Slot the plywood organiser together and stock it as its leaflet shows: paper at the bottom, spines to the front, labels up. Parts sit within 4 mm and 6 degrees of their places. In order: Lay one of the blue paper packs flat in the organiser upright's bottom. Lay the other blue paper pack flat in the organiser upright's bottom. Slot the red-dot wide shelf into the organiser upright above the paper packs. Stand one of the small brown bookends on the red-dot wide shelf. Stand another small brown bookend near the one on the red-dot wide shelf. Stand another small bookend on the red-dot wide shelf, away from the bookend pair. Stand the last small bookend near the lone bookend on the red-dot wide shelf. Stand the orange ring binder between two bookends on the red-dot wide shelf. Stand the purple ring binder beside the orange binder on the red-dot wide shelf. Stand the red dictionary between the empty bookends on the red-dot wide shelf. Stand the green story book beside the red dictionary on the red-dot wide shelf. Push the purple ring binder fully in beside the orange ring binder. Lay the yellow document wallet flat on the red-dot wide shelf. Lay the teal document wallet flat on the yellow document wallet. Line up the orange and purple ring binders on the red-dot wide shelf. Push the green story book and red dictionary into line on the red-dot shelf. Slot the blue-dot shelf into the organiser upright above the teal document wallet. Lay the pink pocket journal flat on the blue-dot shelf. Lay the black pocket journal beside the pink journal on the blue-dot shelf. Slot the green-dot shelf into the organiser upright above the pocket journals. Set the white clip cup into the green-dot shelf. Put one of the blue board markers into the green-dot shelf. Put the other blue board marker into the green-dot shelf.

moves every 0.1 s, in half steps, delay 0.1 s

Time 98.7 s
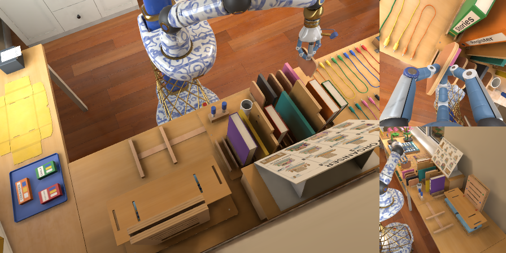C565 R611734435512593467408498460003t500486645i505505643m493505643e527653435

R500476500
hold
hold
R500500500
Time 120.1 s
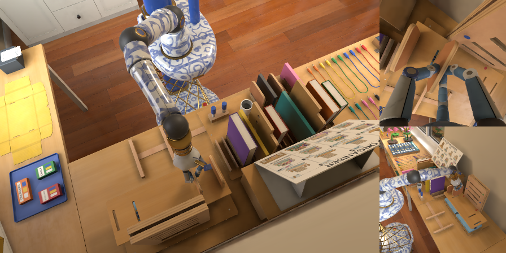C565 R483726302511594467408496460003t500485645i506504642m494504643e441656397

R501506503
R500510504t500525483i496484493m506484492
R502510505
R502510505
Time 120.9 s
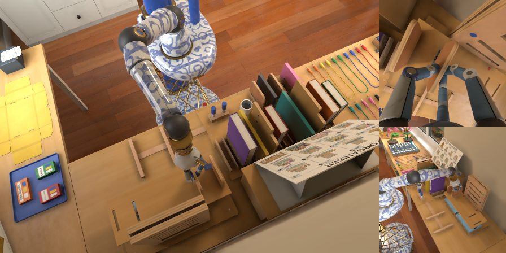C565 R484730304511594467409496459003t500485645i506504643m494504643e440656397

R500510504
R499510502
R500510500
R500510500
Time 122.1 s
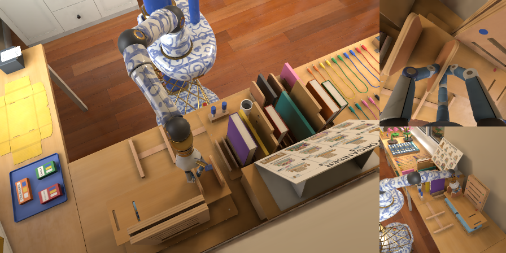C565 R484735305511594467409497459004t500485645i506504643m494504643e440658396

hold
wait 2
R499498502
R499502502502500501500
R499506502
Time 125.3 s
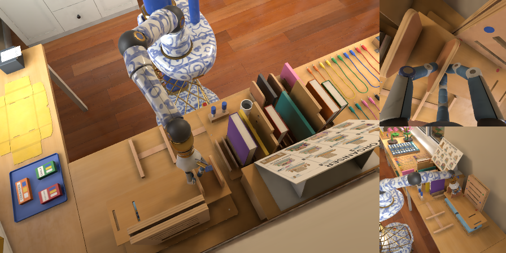C565 R484738305511594467409497459014t500480645i511507643m490507643e440659396

Rt500499501i506503503m493503503
Rt500498501i505503502m494503502
Ri504502502m496502502
hold
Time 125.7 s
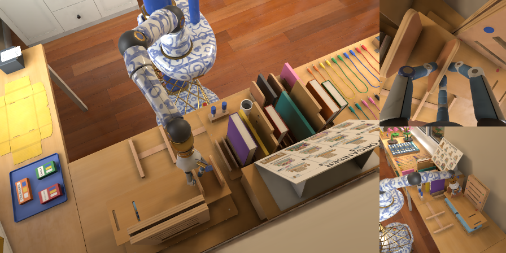C565 R484738305511594467409497459024t500479646i517510646m483510646e440659396

hold
R498484504
R496462509
R500446520
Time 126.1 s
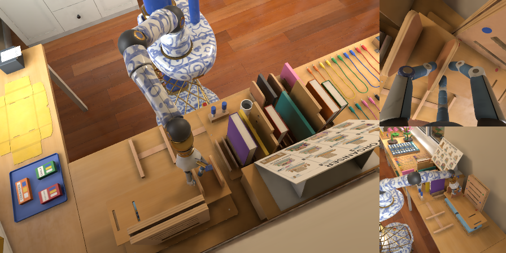C565 R484735305511594467409497459028t500478646i519511647m481511647e440658396

R511442531i499499500
R531450550t500502500i497498499m503498499
R549460568t500505498i493496497m507496497
R559472577503498499500t500501500i501500500m500499500
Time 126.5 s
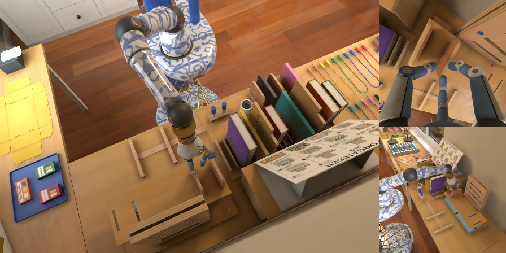C565 R488724313511594467409496460025t500479646i517510646m482510646e439650402

R562484576i502501501m498501501
R554494564
R540498549
R524500532
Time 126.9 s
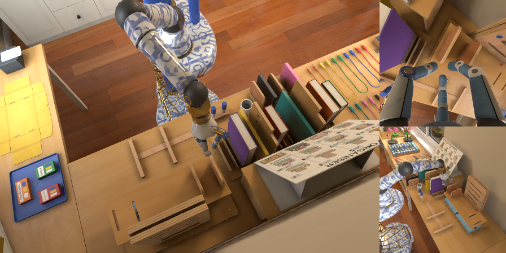C565 R499721328511594467409497459025t500479646i518510647m482510646e442640409

R510498513
hold
R500500500
hold
hold
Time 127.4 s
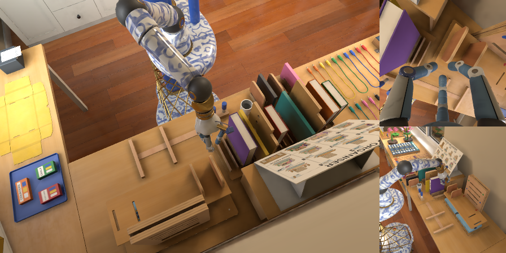C565 R501721331512594468409497459025t500479646i518510647m482510647e443639410

hold
B500497500
B500489500
B500478500
B501467500
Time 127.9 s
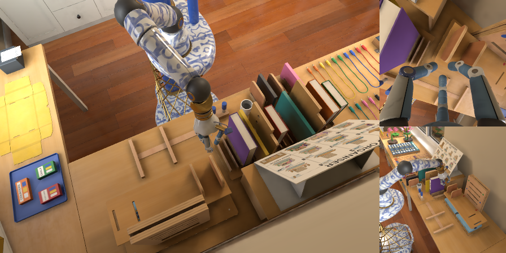C565 R499721330512594468409497459025t500479646i518510647m482510647e442639410

B501458500
B501451500
B501447500
B501445500
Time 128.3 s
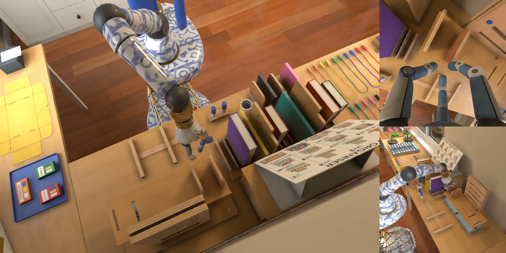C565 R482721322512594468409497459025t500479646i518510647m482510647e426639403

B501446500
B500450501
B500455501
B500463500
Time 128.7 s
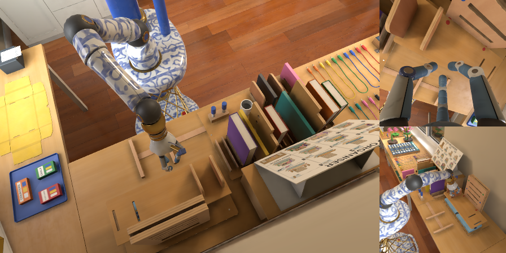C565 R464721314512594468409498459025t500479646i518510647m482510647e406639394

B501472500
B501483500
hold
hold
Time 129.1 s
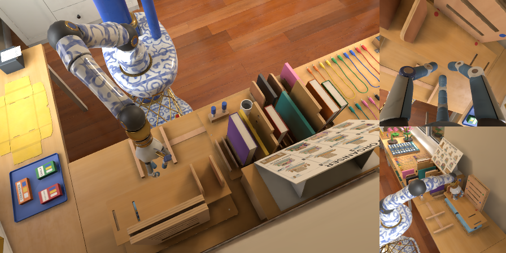C565 R453721309512594468409498459025t500479646i518510647m482510647e394639389

hold
hold
hold
hold
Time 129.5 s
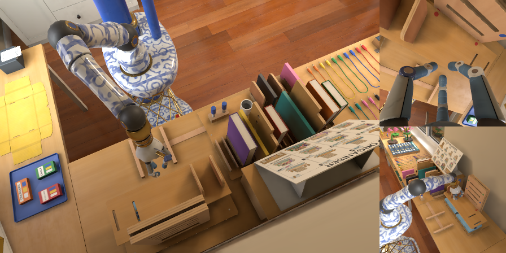C565 R453721309512594468409497459025t500479646i518510647m482510647e394639389

R517500520
R538502544
R555506566
R562510578
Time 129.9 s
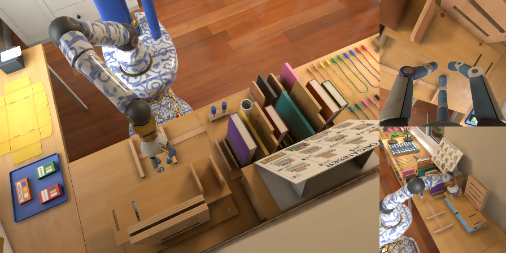C565 R458722315512594468409497459025t500479646i518510647m482510647e396637390

R566514584
R570516586501500498500
R569518583
R566518584503500499500
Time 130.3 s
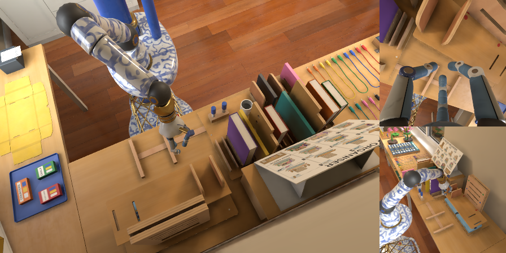C565 R472724332512594467409497459025t500479646i518510647m482510647e404630396

R569518583
R572518582
R572518580503500499500
R572518580
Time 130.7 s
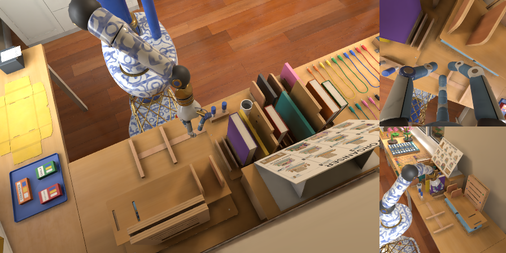C565 R487728350512594468409498459025t500479646i518510647m482510647e414627399

R572516580
R575516579
R576516578
R577516576
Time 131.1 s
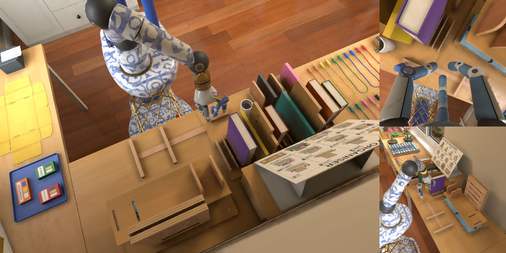C565 R502732367512594468409498459025t500479646i518510647m482510647e426628400

R578514576503500499500
R579514575
R581514571
R581514571
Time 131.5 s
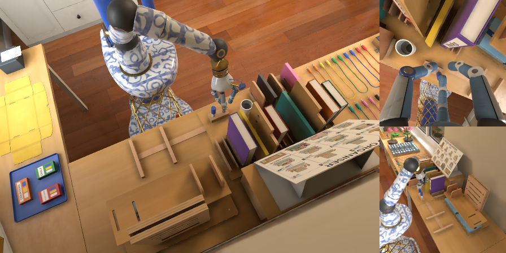C565 R519735382512594469409498460025t500479646i518510647m482510647e440632399

R582514569
R583514570
R584516568501500498500
R585516566
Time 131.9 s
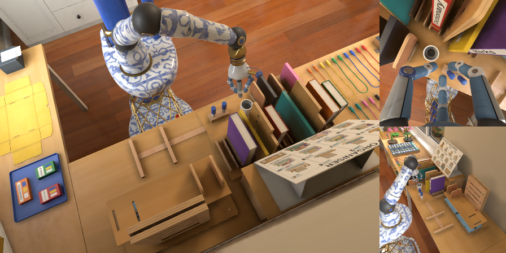C565 R536738397512594468409498460025t500479646i518510647m482510647e457639401

R587516562
R587516562501498498500
R589516561
R588518559501500498500
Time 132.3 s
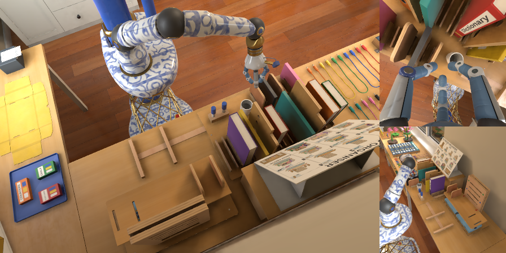C565 R555742410512594469409498459025t500479646i518510647m482510647e473650407

R585522555502500496500
R579522550
R564518538
R547514526501500498500
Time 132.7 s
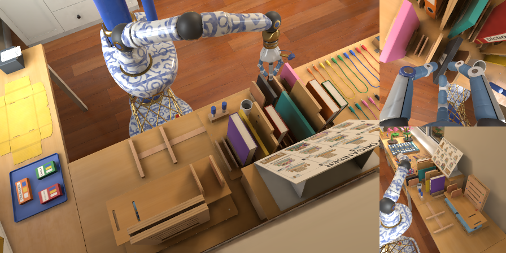C565 R572747422512594470409498459025t500479646i518510647m482510647e487664418

R525508513
hold
hold
hold
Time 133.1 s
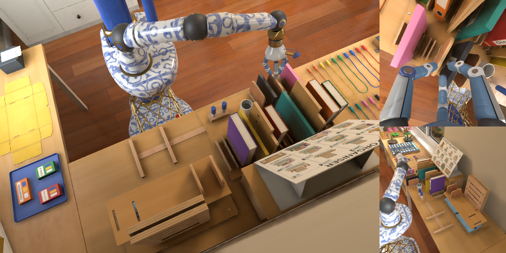C565 R577748424512595470409499459025t500479646i518510647m482510647e492670423

hold
R505518489498500499500
R509538480496500500500
R509546478496500500500
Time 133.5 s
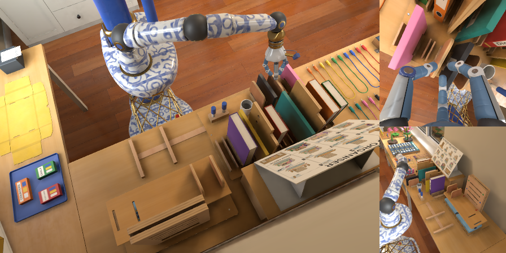C565 R577751423513594469409499459025t500479646i518510647m482510647e492671423

R506540485
R503534493
R502530496
R501518498
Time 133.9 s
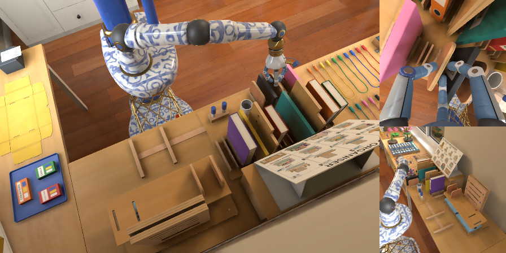C565 R578759420513594468409498459025t500479646i518510647m482510647e494677423

R500506500
hold
Rt500502500i497499500m502499500
Ri497498499m503498499
Rt500509496i488493494m512493494
Rt500503500i498499500m502499500
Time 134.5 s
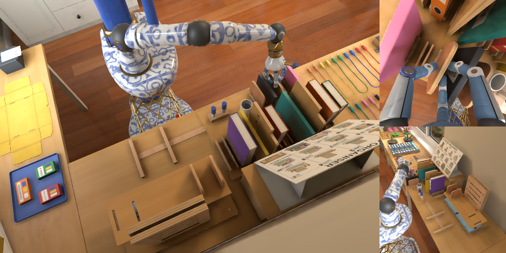C565 R579761420513594467409498459022t500481646i516509647m483510646e494678423

Rt500506498i492496497m507496497
Rt500511495i488492493m512493493
Rt500516491i481488486m519489486
Rt500518489i482488486m518488486
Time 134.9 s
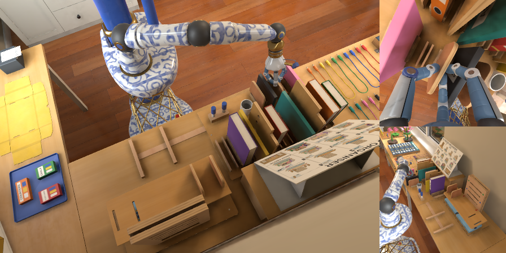C565 R579761420513594468409498459007t500485645i508506643m492506643e494678423

Rt500518489i485488488m514489489
Rt500520489i484487488m515487489
hold
hold
Ri484486487
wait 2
R498478499t500520488i485485487m514486488
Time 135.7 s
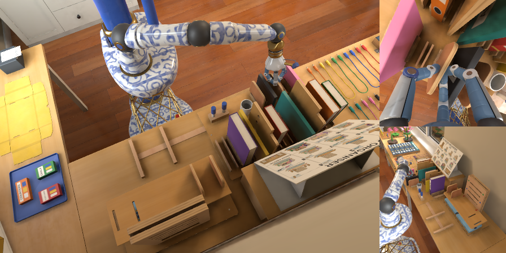C565 R579761420513594468409498459003t500486645i505505643m494505642e494678423

R499458502
R499444502
R499440502
R500428500
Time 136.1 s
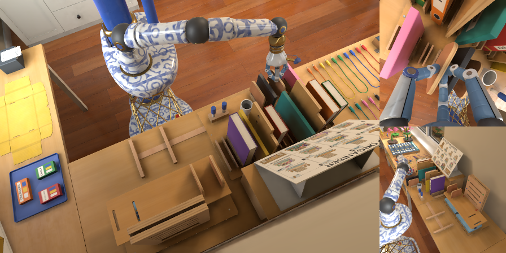C565 R579752420513594468409499459003t500486645i505505643m494505642e493675423

R500418500t500521487i486485487m513485488
R499418502
R499426502
R499440502
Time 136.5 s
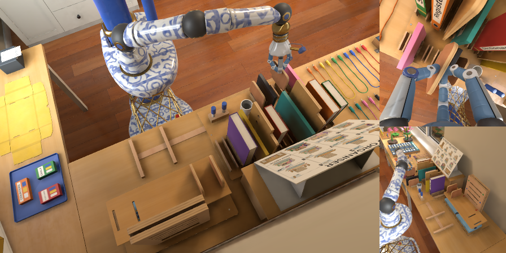C565 R579738420513594468409499459003t500486645i505505643m494505642e491668424

R500458500
R500478500i487484488m512485489
hold
R500498500
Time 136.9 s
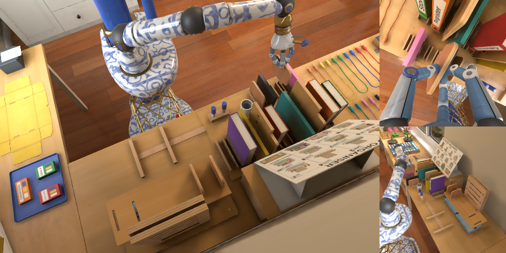C565 R579728421513594468409498459003t500486645i505505643m494505642e491665426

hold
hold
R476486494498500499500
R451470488i488484488m511485489
R429452479
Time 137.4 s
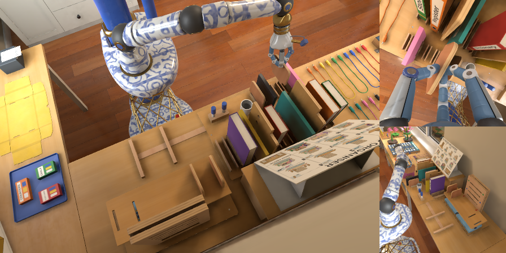C565 R576727420513593467409498459003t500486645i505505643m494505642e489663424

R421446476
R418442468i489484488m510484490
R418442459
R421442451
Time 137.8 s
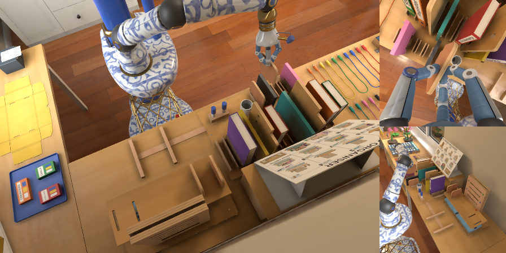C565 R560715414514593467409499459003t500486645i505505643m494505642e475647415

R423444446499500502500
R426446438i490484489m509485490
R428450433
R432456426
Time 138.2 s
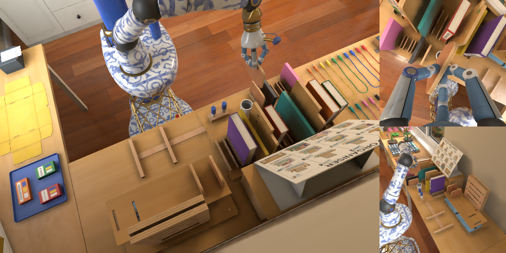C565 R544704402514593466409499459003t500485645i505505643m494504642e458634410

R432462424
R434468420499500502500
R433474417t500522486i491483489m508484491
R433482417
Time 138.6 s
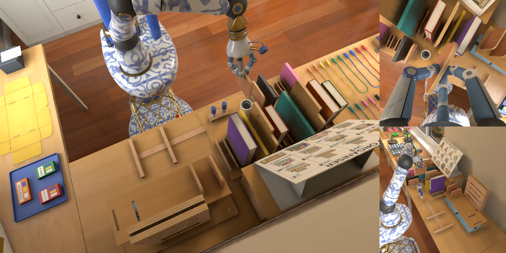C565 R530697386514593467409499459003t500485645i506505643m494504642e442627408

R430486418499500502500
R431490417
R430496418
R428500418i492483490m507484492
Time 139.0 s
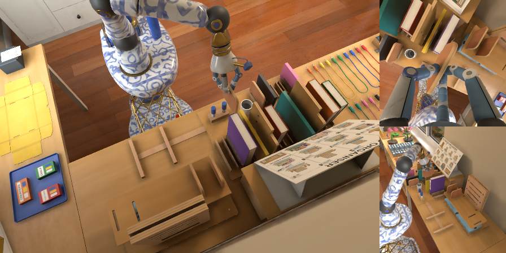C565 R515694368513593467409498459003t500485645i506504643m494504642e429624408

R428502420
R428506420497500501500
R427508421
R427510421
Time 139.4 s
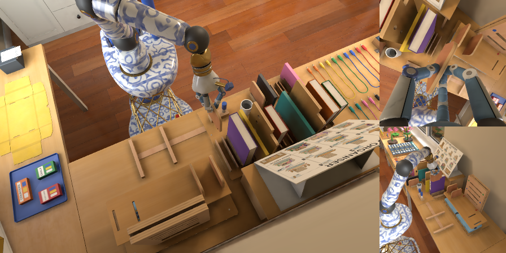C565 R500695351513593466409498459003t500485645i506504643m494504643e420623407

R427512421
R424514422t500523485i493483491m506484492
R423514424
R423516424
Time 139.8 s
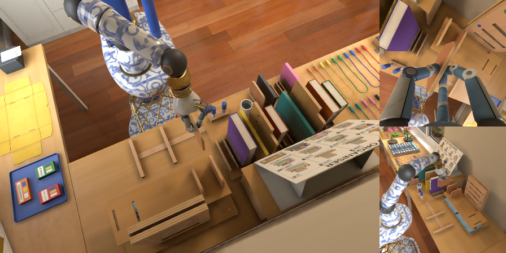C565 R484698335513593467409498459003t500485645i506504643m494504643e411625403

R425518425497500501500
R423518424
R423518426
R423520426
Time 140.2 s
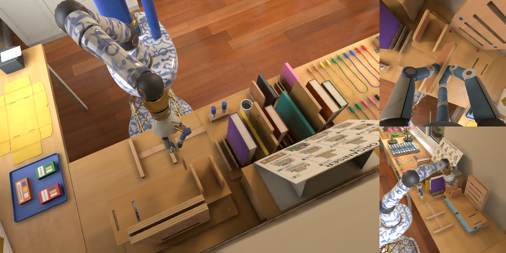C565 R468702319513593466409498459003t500485645i506504643m494504643e403629398

R424522427
R424526427
R424526427
R424528427
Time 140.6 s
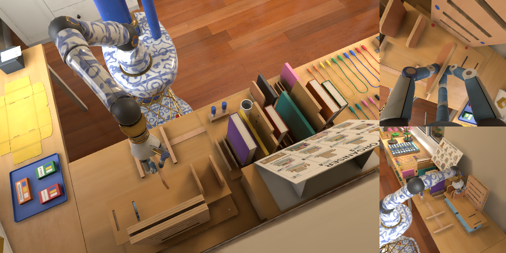C565 R452707304513593466409498459003t500485645i506504643m494504643e396637391

R424530427497502501500
R426532428
R429536431
R433540433
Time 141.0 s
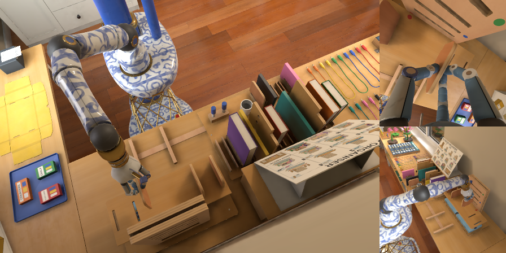C565 R436714288513593466409498459003t500485645i506504643m494504643e390647383

R439542438496500498500
R455538453
R470530468497500501500
R485516483t500524484i494483491m505485492
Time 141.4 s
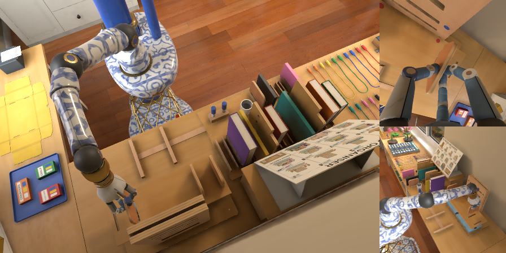C565 R425723277514593465409498459003t500485645i506504643m494504643e388658376

hold
hold
hold
hold
R500500500
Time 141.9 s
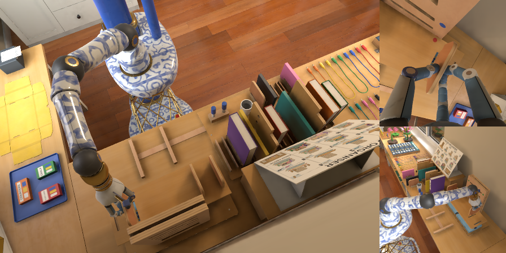C565 R424724276513593465409497459003t500485645i506504643m494504642e388660374

R501504503
R501508503
R501510503502500501500
R500510504
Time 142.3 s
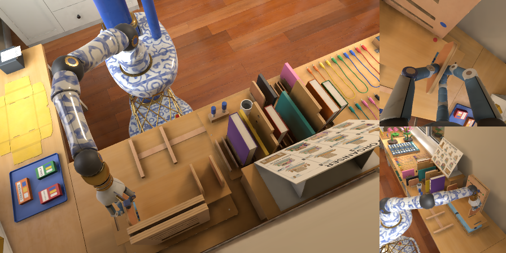C565 R424725276513593465409497459003t500485645i506504643m494504642e388660375

R500510504503500499500
R498510504
R499510502
R501510503502500501500
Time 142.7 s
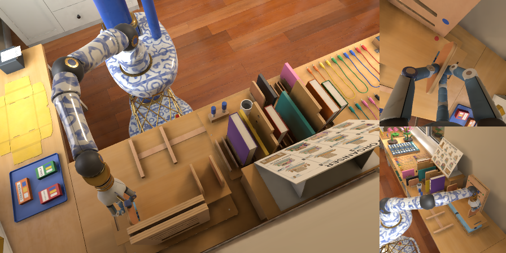C565 R424728277513593466409498459003t500485645i506504643m494504642e388661374

R500510504
R500510504
R498510504502502501500
R501510503
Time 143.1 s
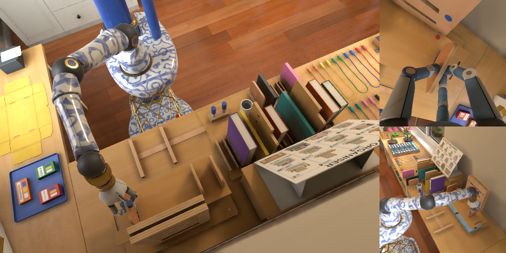C565 R424730277513594467409498459003t500485645i506504643m494504642e387661374

R502510501
R499508502
R499510502
R500510500
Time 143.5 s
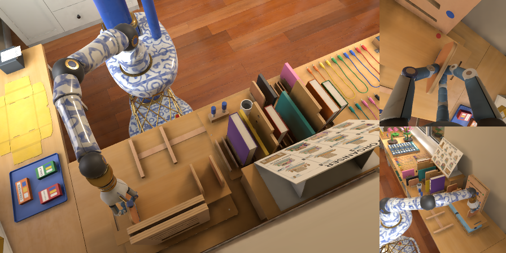C565 R424732278512594468409498460003t500485645i506504643m494504642e387662374

R500510500
R500512500
R500514500
R498514499
